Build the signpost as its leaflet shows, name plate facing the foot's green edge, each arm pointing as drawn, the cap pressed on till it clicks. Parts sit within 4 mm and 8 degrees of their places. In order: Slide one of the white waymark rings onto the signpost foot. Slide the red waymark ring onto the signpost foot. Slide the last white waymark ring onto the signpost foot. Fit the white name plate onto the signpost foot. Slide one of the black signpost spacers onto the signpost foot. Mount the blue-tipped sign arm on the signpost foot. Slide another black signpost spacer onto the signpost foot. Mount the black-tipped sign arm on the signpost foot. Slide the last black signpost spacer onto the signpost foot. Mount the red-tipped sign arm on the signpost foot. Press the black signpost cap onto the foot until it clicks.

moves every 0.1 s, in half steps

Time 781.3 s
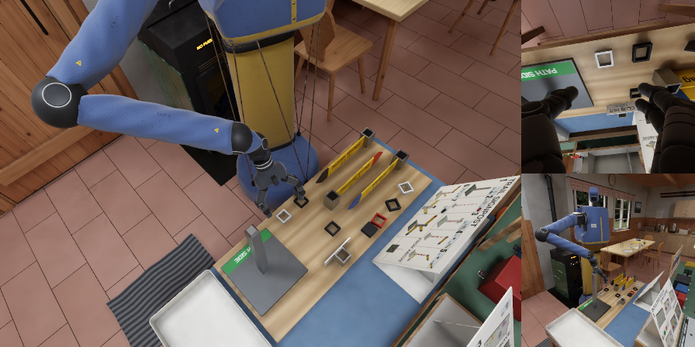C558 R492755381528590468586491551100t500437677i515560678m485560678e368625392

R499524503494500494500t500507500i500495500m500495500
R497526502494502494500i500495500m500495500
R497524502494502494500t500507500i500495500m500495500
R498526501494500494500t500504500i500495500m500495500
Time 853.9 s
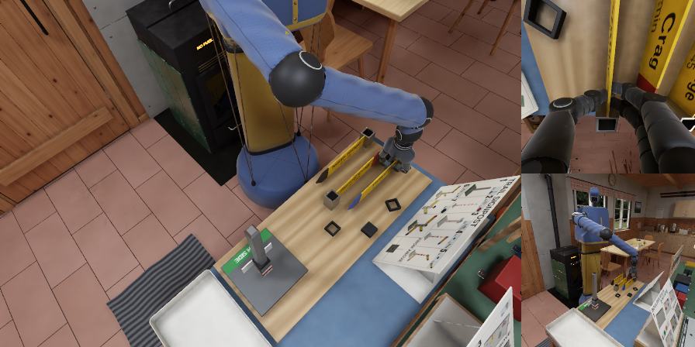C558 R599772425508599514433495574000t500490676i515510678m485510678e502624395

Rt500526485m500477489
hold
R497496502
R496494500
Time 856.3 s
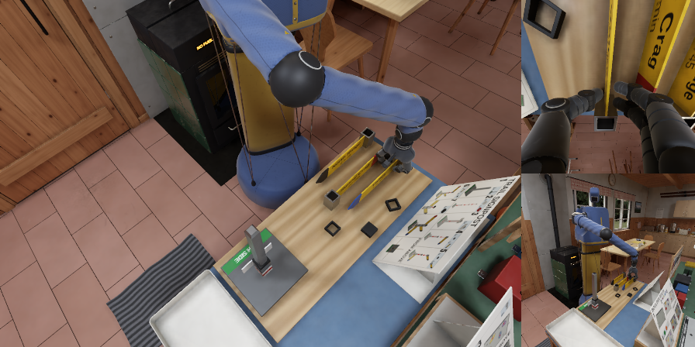C558 R598772425508599514433495574018t500479677i515519678m485519678e502624395

hold
Rt500505500i500494500m500495500
hold
Rt500505500i500494500m500494500
Rt500505500i500494500m500494500
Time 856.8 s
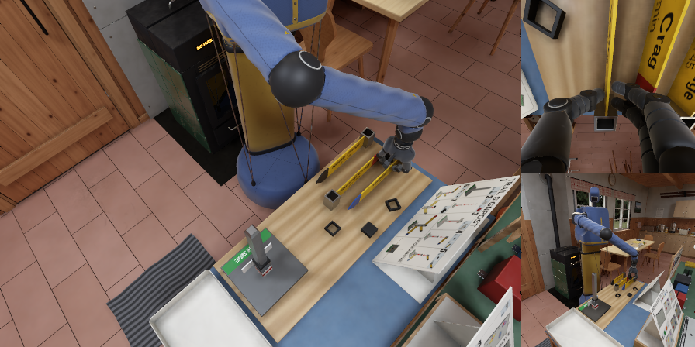C558 R598772425508599514433495574009t500484677i515514679m485515678e502624395

Rt500505500i500494500m500494500
Rt500505500i500494500m500494500
Rt500501499i500498499m500499499
R497500502t500511495i500492496m500493496
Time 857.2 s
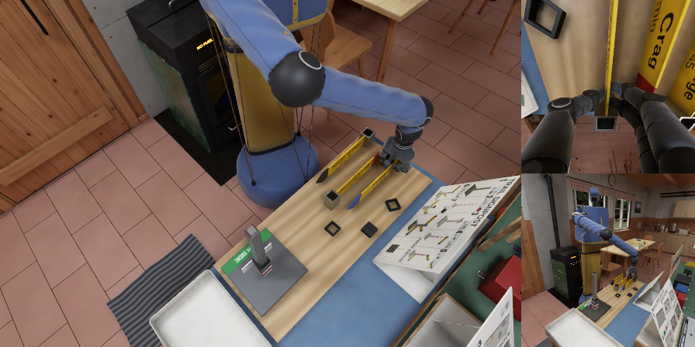C558 R599772425508599514433495574001t500486677i515510679m485510679e502624395

Rt500521489i500484492m500485492
Rt500528484i500479489m500480490
Rt500526485
Rt500526486
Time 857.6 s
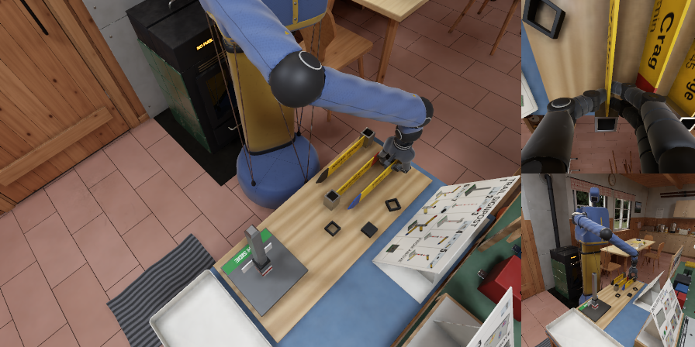C558 R598772425508599514433495574000t500489676i515509678m485509677e502624395

Ri500479490m500480491
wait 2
R497464502
R497432502
R497412499
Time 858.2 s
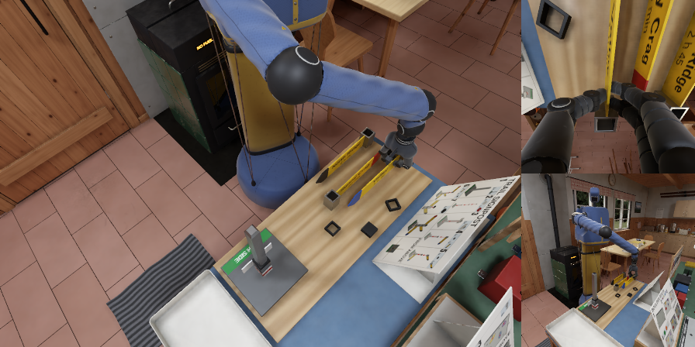C558 R598765425508599514433495574000t500488676i515509678m485508677e500619393

R497412502e501448493
R492424502e499456494
R483442503e492468493
R468462500e485480490
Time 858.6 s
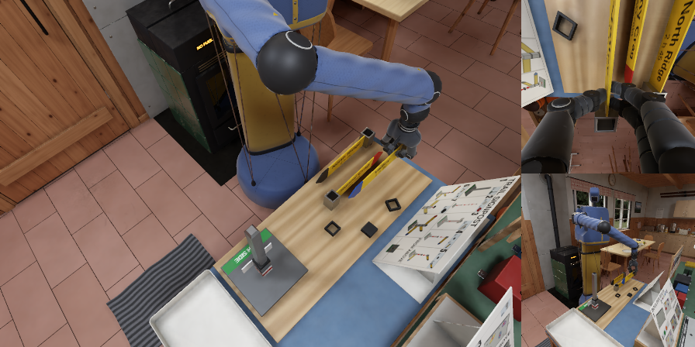C558 R596748425509599514433495574000t500488676i515509678m485508677e497608390

R454476496501500502500e474484487
R431474488e455484477
R413462480e432472469
R406454472e427466468
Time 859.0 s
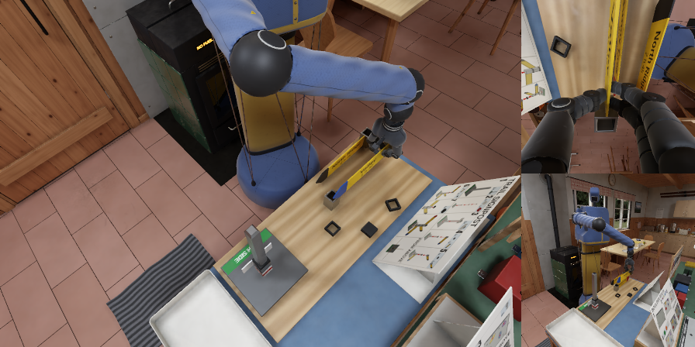C558 R580741422508599514433495574000t500488676i515509678m485508677e484602384

R409448464501500502500
R414448461
R417448459
R416446458e430456486
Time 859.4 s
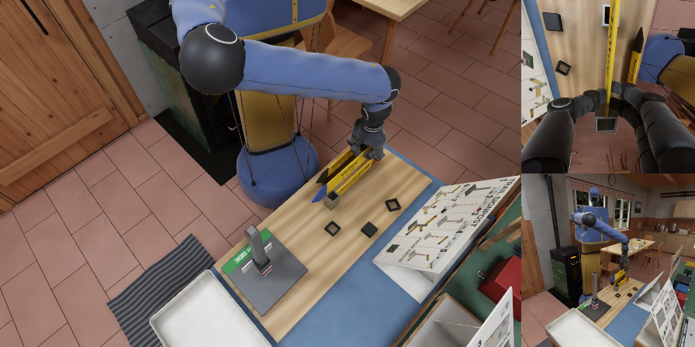C558 R562730413508599514434495575000t500488676i515509678m485508677e464592377

R415444456e427450488
R417442455501500502500e427456493
R418444452e426460496
R419444454e426460498
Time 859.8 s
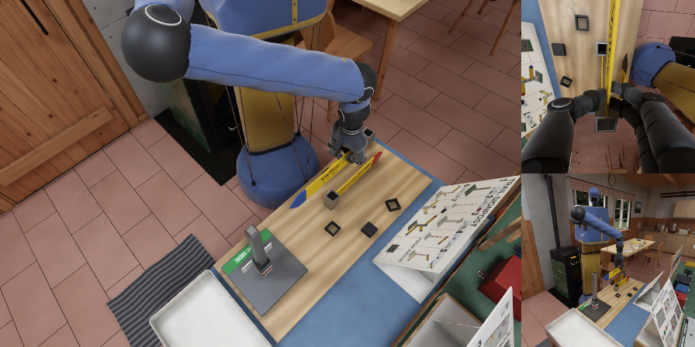C558 R546720404508599515434494575000t500488676i515509678m485508677e444581375

R419444454501500502500e428460502
R419444454e427462505
R419444454i500478489m500481491e429462508
R419444454e431462512
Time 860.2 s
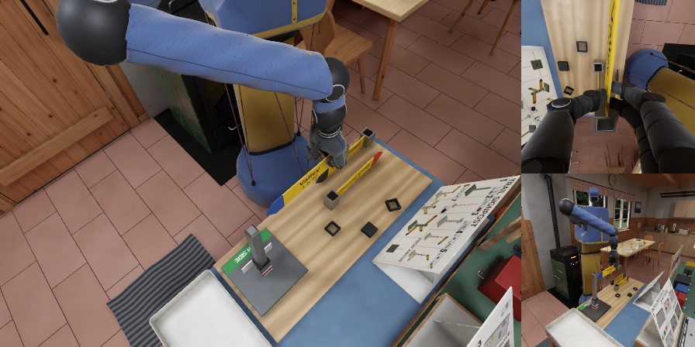C558 R526706392508599515434494574000t500488676i515509678m485508677e423570376

R419444454501500502500e434466514
R419442454e434466517
R420442456e442466519
R419446454e445470520
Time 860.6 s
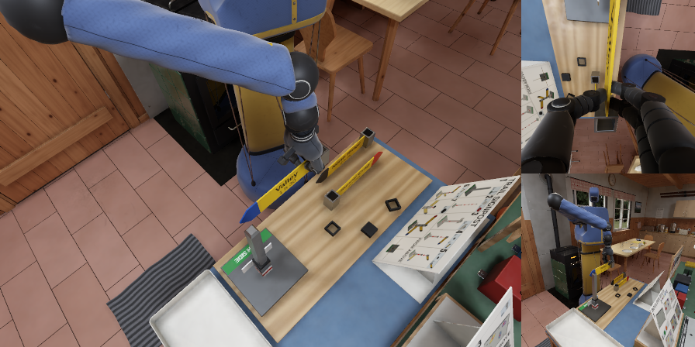C558 R508694382508598516434493574000t500488676i515508678m485509677e404561381

R418446452e446472522
R421446450501500502500e454474521
R423448445e459476521
R423452440e467480519
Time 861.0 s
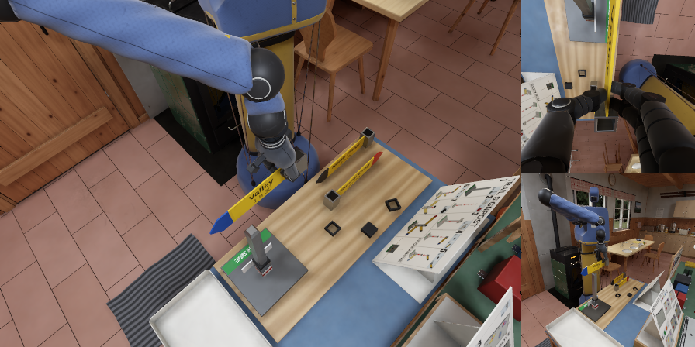C558 R491683370508598516434493574000t500488676i515508678m485509677e388554388

R425456437e474484515
R429460432e485486511
R431466426499500503500e497488506
R435472422e509492500
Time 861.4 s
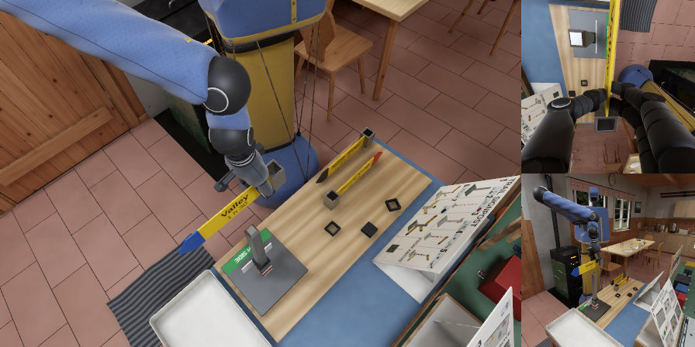C558 R476675354507598517434492574000t500488676i515508678m485508677e379550393

R439476417e519496494
R445482411499498503500e534496488
R451490413e545500482
R463494427e546506479
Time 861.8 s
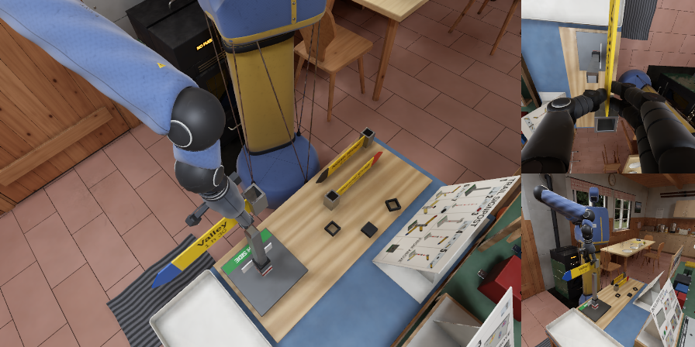C558 R464672334506598517433491574000t500488676i515508678m485509677e380549393

R475498448e544508480
R488498475498500501500e540506482
hold
hold
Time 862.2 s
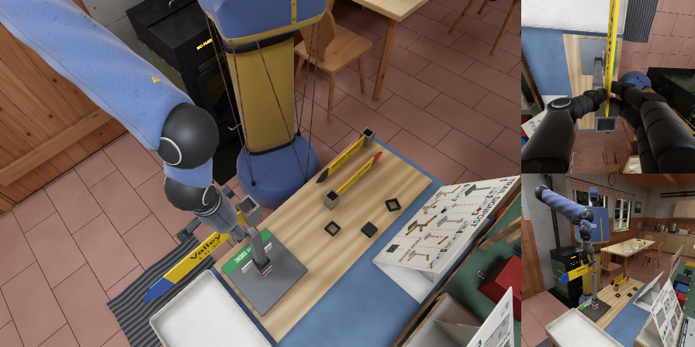C558 R462672329506598517433491574000t500488676i515508678m485509677e382548392

R497498504
hold
hold
R498500501
R497502502
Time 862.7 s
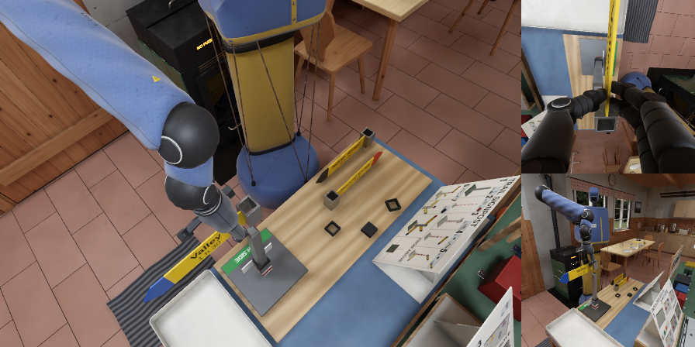C558 R462672329506598517433491574000t500488676i515508678m485508677e383549392

hold
R497498502
hold
hold
R497506483497500504500
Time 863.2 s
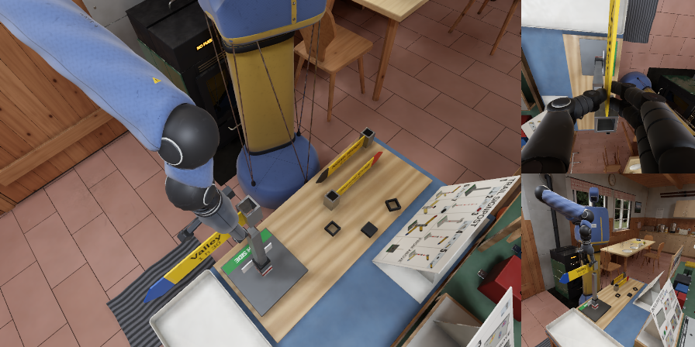C558 R462672329506598517433491574000t500488676i515508678m485508677e382549392

R495516466495498507500
R497522470495498507500
R498524480496498505500
R496524493
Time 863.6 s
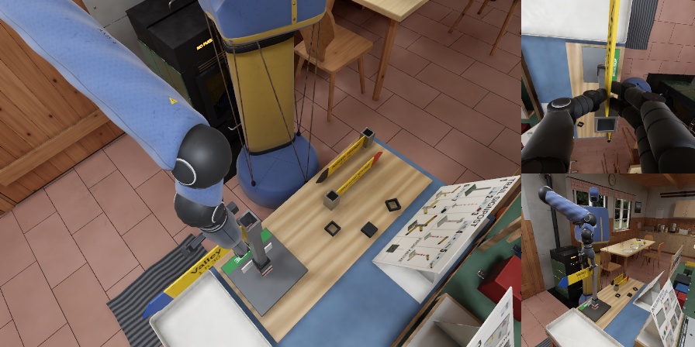C558 R462678322501599515432490573000t500488676i515508678m485509677e389551389

R497528502e522540478
R496542505e516560475
R495562503i500477487m500482491
R496578500
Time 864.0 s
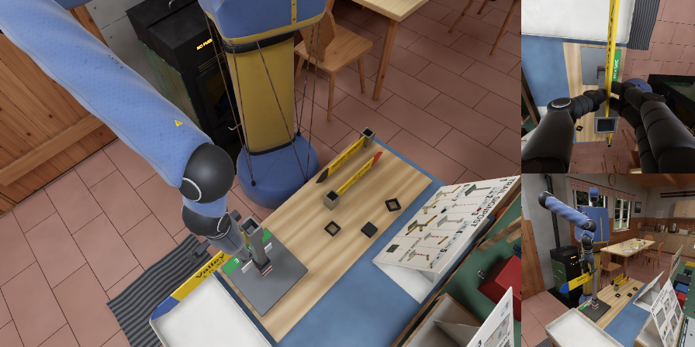C558 R461688322501599515432490573000t500488676i515509678m485508677e388559386

R497584499e525574472
R496588500e519588473
R494588501e524576477
R494588501e534564479
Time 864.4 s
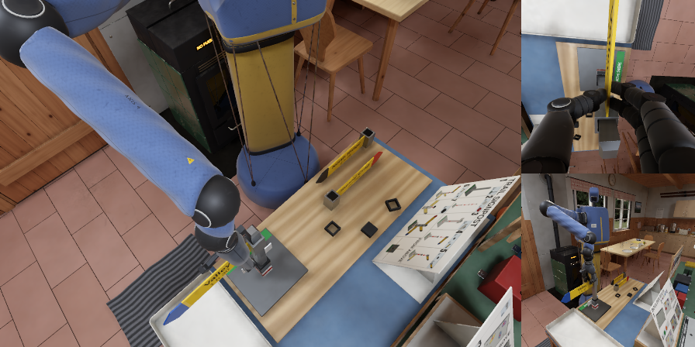C558 R461710322501599515432490573000t500489676i515508678m485509677e389574382

R496586500e537566479
R496586500e527586483
R494586501e526584485
R494584501
